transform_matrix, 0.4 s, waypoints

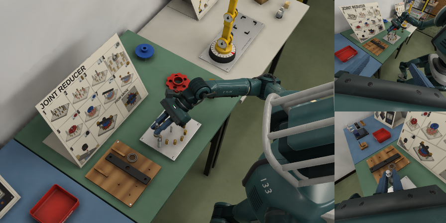R 474 -199 137, 57 57 -59, 71 -71 -1, 13. L 368 266 321, 13 -85 -51, -99 -13 -3, 110. Base. Camera 303 569 1363, 10 -57 -82, -97 -24 4
right matrix: 0.424 0.707 0.566 0.474 0.418 -0.707 0.571 -0.199 0.804 -0.006 -0.595 0.137; gripper: 0.013
left matrix: 0.037 -0.991 0.129 0.368 -0.513 -0.130 -0.849 0.266 0.858 -0.035 -0.513 0.321; gripper: 0.110
base: 0.000 0.000 0.000

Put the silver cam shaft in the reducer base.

right matrix: 0.427 0.701 0.571 0.439 0.414 -0.713 0.566 -0.269 0.804 -0.006 -0.595 0.127; gripper: 0.000
left matrix: 0.037 -0.991 0.130 0.368 -0.514 -0.130 -0.848 0.266 0.857 -0.035 -0.514 0.321
